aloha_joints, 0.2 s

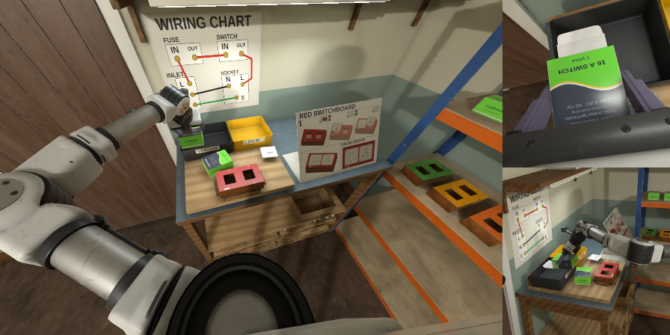R joints -68 104 89 99 101 63 -47, 857 174 194, 56 10 -82, 16 -99 0, 86. Torso joints 660. Base. Camera 247 -9 600, 67 -8 -74, -12 -99 0
[-1.179, 1.817, 1.561, 1.724, 1.760, 1.098, -0.819, 0.79, 0.660, 0.000, 0.000, 0.000]

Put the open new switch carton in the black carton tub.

[-1.015, 1.794, 1.592, 1.434, 1.611, 1.207, -0.640, 0.73, 0.660, 0.000, 0.000, 0.000]
